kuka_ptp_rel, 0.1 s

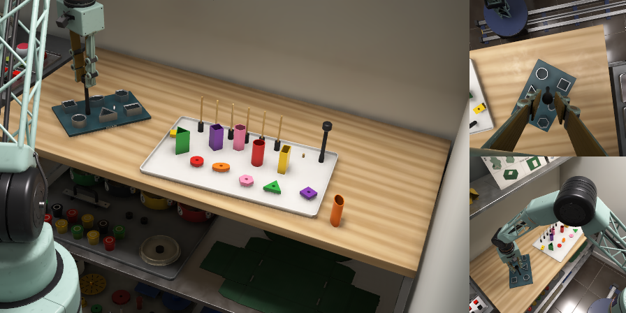R joints -24 42 93 0 46 -138, 789 343 998, 0 0 -100, 31 95 0, 38. Torso joints 151. Base. Camera -692 -732 1987, 76 29 -57, 40 -91 7

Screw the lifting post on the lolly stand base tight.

PTP_REL {A1 0.00, A2 -0.01, A3 0.01, A4 -0.01, A5 -0.04, A6 -8.88}
